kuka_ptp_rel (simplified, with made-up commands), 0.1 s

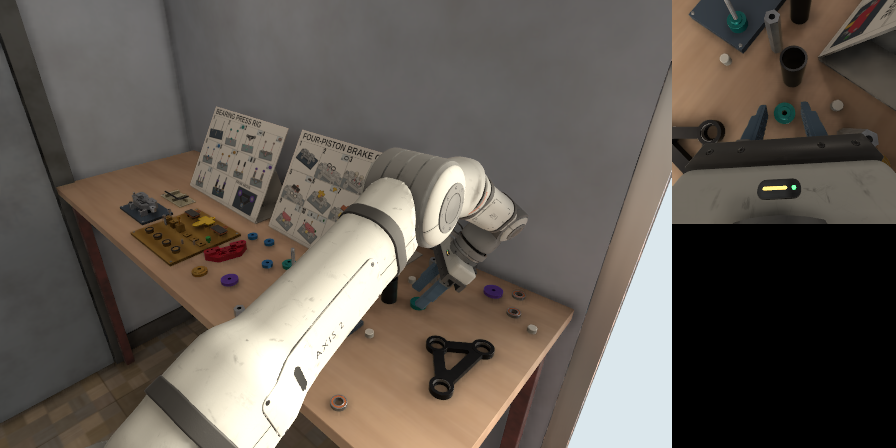R joints 1 65 56 29 83 44, 698 95 31, -34 49 -80, 82 57 0, 47. Torso joints 519. Base. Camera 46 -217 571, 68 56 -47, 63 -78 -1

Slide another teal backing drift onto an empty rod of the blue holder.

PTP_REL {A1 0.00, A2 0.42, A3 -0.25, A4 0.00, A5 -0.08, A6 -0.06}
GRIP(42.4)
